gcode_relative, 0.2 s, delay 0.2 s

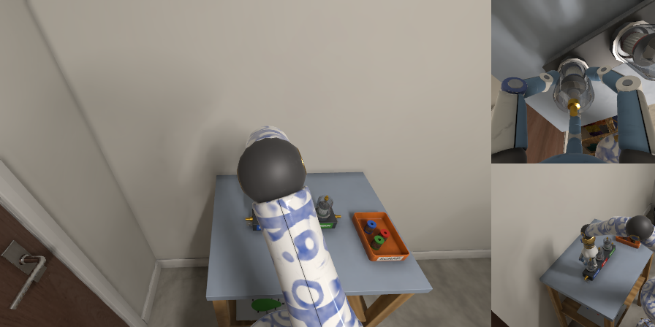R 544 59 100, 0 1 -100, -86 -50 0, 43, tips 0 -29 146, 29 11 146, -23 18 145. Base. Camera 25 149 749, 76 -2 -66, -3 -100 0

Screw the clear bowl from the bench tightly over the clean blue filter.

G91 G1 X0.2 Y-0.2 Z0.8 A0.0 B0.0 C0.4 S30.0
M100 (thumb) 0.0 -27.0 14.3
M100 (index) 36.1 10.9 22.9
M100 (middle) -26.5 27.0 22.0
